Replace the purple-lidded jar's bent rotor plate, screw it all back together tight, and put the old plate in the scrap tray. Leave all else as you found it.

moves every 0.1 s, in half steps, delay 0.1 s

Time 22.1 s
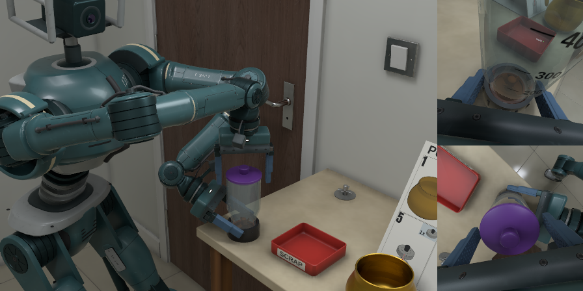C524 R512654541500600500401500516102e461590487 L515684540583547469465500406078e520616593

R500498500500612500500
R498500500500610500500
R498500500500610500500
R500498500500610500500e492474514
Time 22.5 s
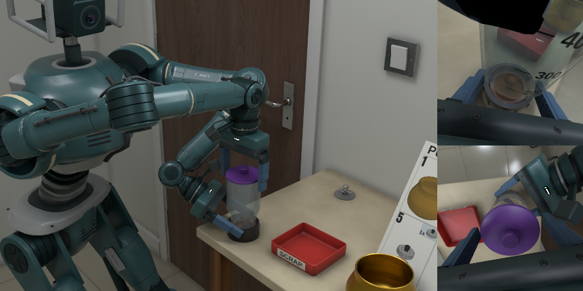C524 R512654541500600500443500582102e460586489 L515684540583547469465500406078e520616593

R500498500500612500500
R500500500498612500500
R500500500498608500500
R500498500500594500500
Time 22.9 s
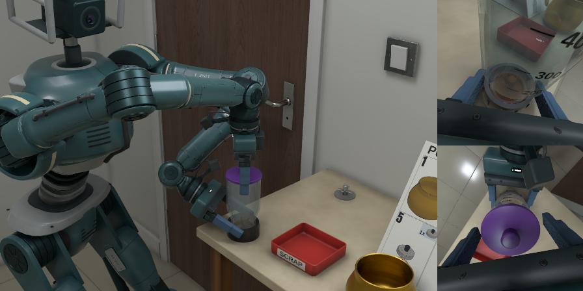C524 R512654541500600500520500598102e458581492 L515684540583547469465500406078e520616593

R500498500500572500468
R500500500500542500500
hold
R500502498500490500500
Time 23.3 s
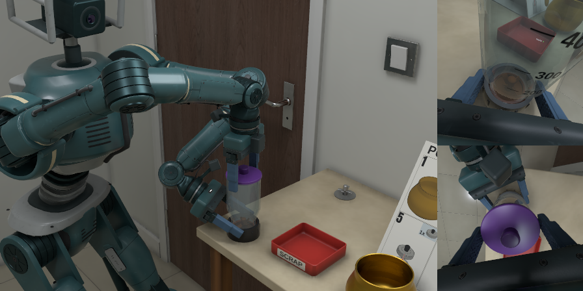C524 R513654541500600500553500585083e458579494 L515684540583547469465500406078e520616593

R498502498500468500500
R498504498500436500500
R500504500500410500500e506516491
R500504500500396500500
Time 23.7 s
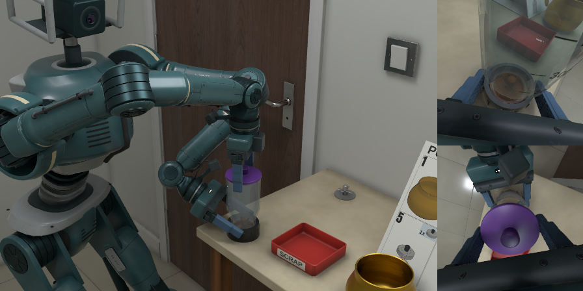C524 R512654541500600500514500599082e458581492 L515684540583547470465500406078e520616593

R500504500500394500500
R498504500500394500500
R498504500500394500500
R498504500502394500500
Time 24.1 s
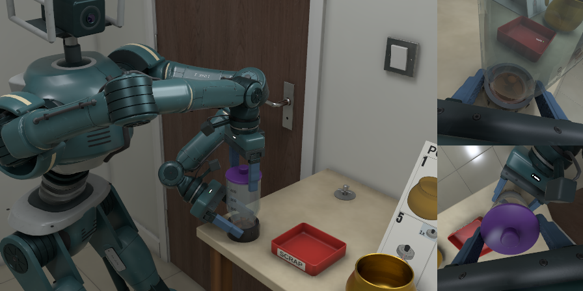C524 R512653541500600500442500582082e460585489 L515684540583547469466500406078e520616593

R500504500502394500500
R500504500500396500500
R498504500500396502500
R498504500500394502500e503516493
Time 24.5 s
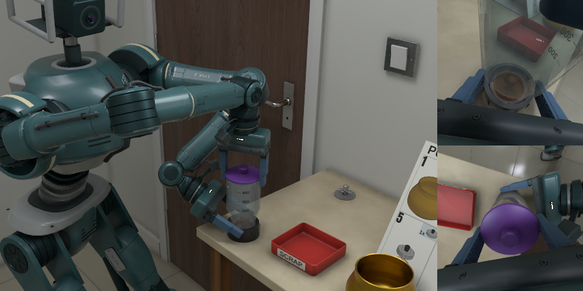C524 R513653541500600500402500520082e461590487 L515684540583547469466500406078e520616593

R498504500502394502500
R498504500502396502500
R498504500500394502500
R498504500500394500500
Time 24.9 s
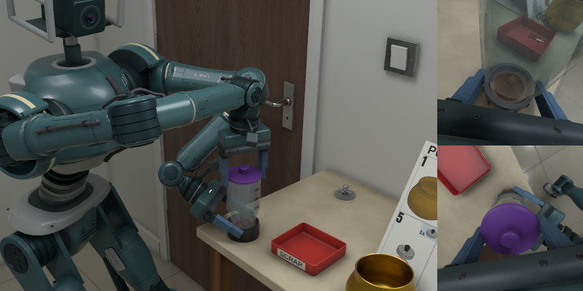C524 R513653541500600500415500447082e461593486 L515684540583547469466500406078e520616593

R498504500500394500500
R498504500500394502500
R500504500500392502500e502512500
R500504500500394502500
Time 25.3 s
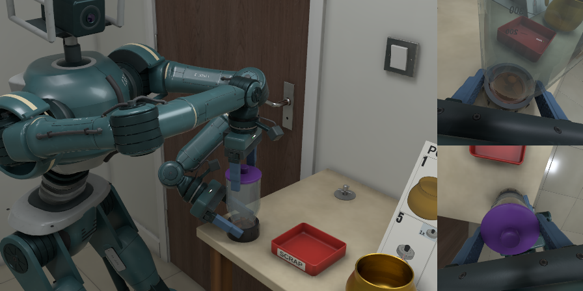C524 R513653541500600500466500406082e462596485 L515684540583547469465500406078e520616593

R498504500500402500500
R498504500500436500500
hold
R498504500500494502500
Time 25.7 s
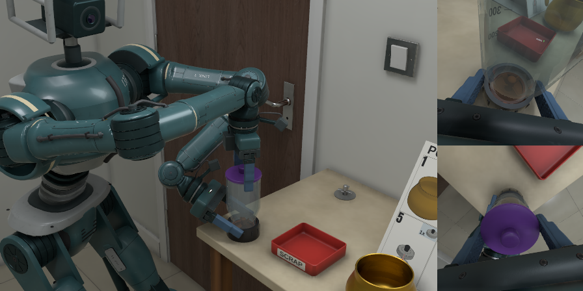C524 R513653541501600500522500402082e462598485 L515684540583547469465500406078e520616593

hold
hold
R498504500500502500520
R498504500500512500500
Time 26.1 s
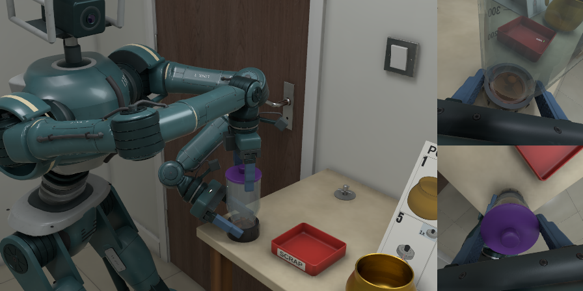C524 R512653541500600500522500402085e462598485 L515684540583547469465500406078e520616593

R500502500500548502500
R500500500500588502500
R500500502500608500500
R500498502500610500500e497480505
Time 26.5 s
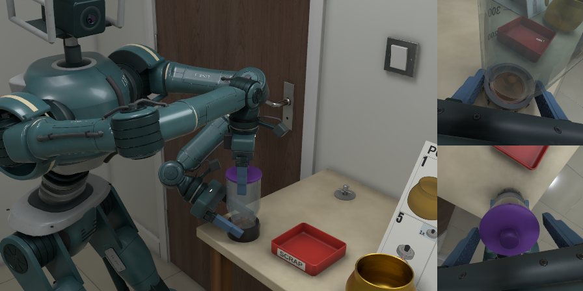C524 R512654541500600500469500405102e462597485 L515684540583547469465500406078e520616593

R500498500500610500500
R500498500500612500500
R500500500500612500500
R500500500500612500500
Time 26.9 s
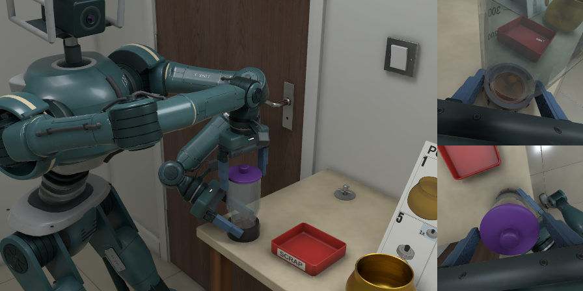C524 R513653541500600500410500457102e461593486 L515684540583547469465500406078e520616593

R500500500498610500500e495478507
R500498500498612500500
R500498500500610500500
R500500500500612500500
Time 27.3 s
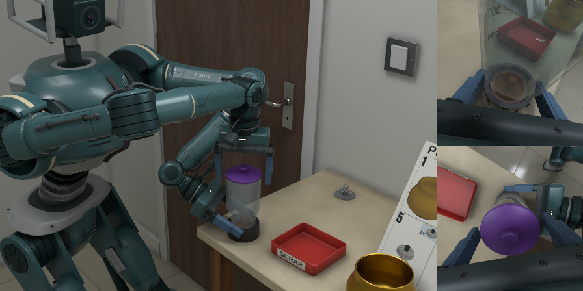C524 R513653541500600500407500536102e460589488 L515684540583547469465500406078e520616593

R500500498500610500500
R500498500500612500500e494472513
R498498500500612500500
R500500500498612500500
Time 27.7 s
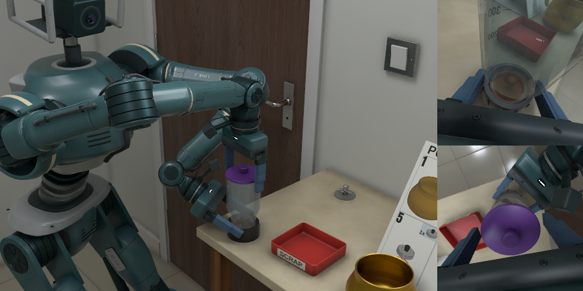C524 R513653541500600500462500592102e459584490 L515684540583547469465500406078e520616593

R500500500498610500500
R500500500498608500500
R500498500500594500500
R500498500500572500468
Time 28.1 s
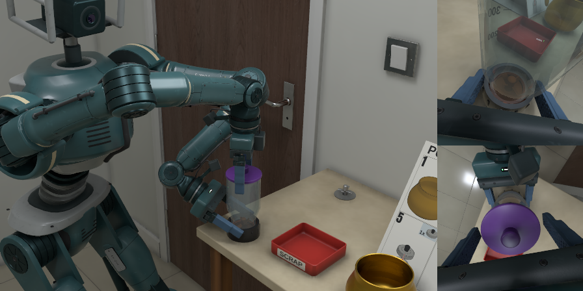C524 R513653541500600500536500593102e458580493 L515684540583547469465500406078e520616593

R500498500500544500500
hold
R500502500500488500500
R500504500500466500500
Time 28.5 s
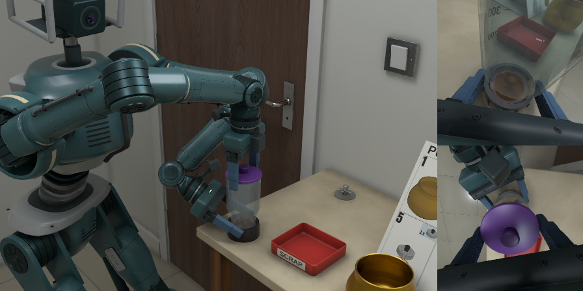C524 R513653541500600500552500585083e458579493 L515684540583547469465500406078e520616593

R500504500500436500500
R498504500500410500500e504516489
R498504500500396500500
R498504500500394500500
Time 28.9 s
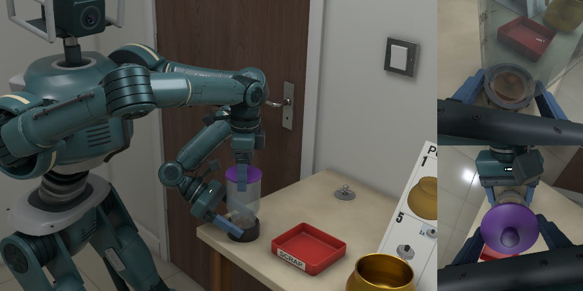C524 R513653541500600500496500600082e459582491 L515684540583547469466500406078e520616593

R500504500502392500500
R500504498502394500500
R500504500502394500500
R498504500500396500500
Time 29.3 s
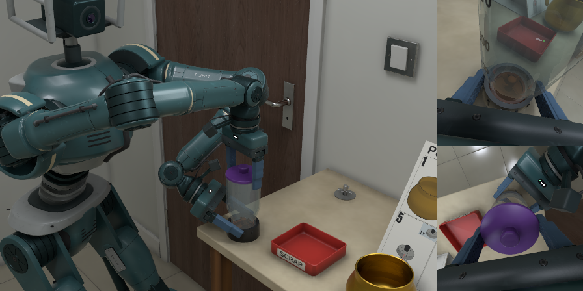C524 R513653541500600500428500569082e460587488 L515684540583547470466500406078e520616593

R498504500500394500500e505518493
R498502500502394502500
R500502500502392502500
R500502500502392502500
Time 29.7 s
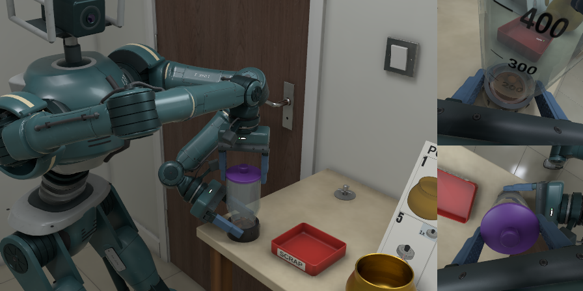C524 R513653541500600500400500500082e461591487 L515684540583547470466500406078e520616593

R498502500500396502500
R498502500500396500500
R498502500500394500500e501512496
R500502498500394502500
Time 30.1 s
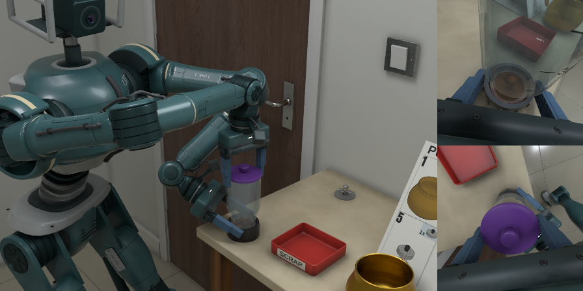C524 R513653541501600500427500432082e461594486 L515684540583547469466500406078e520616593

R500502500500394502500
R500502500500394502500
R498502500500396500500
R498500500500402500500
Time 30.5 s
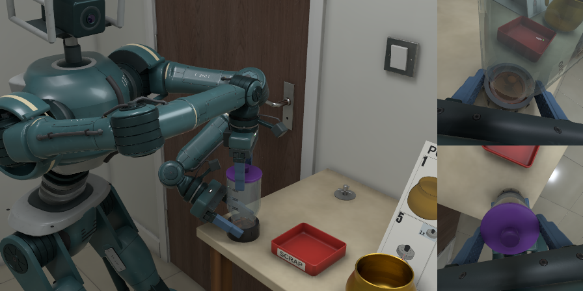C524 R513653541500600500495500400082e462598485 L515684540583547469466500406078e520616593

R500498500500434502500
R500496500500470502500
hold
R498498500500498500500
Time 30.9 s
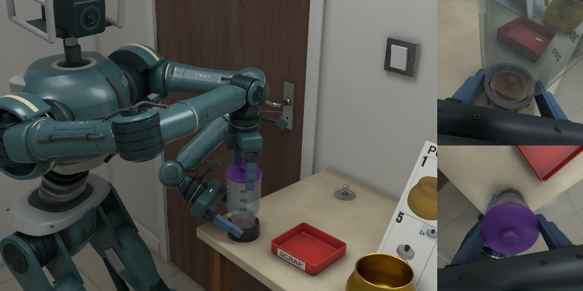C524 R513652541500600500525500403082e462599485 L515684540583547469465500406078e520616593

R500498500 L500500500
hold
R500496500
R498484500
R500466500 L500500500500500500526
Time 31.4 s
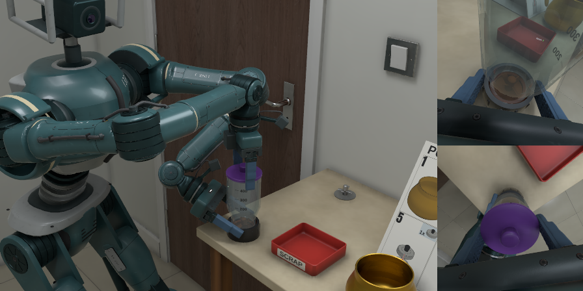C524 R512651541500600500525500403082e462598485 L515684540583547469465500406078e520616593

R499448496500502500500
R498438488500506500500e487462498
R488448456500518500500
R477468423500532500500
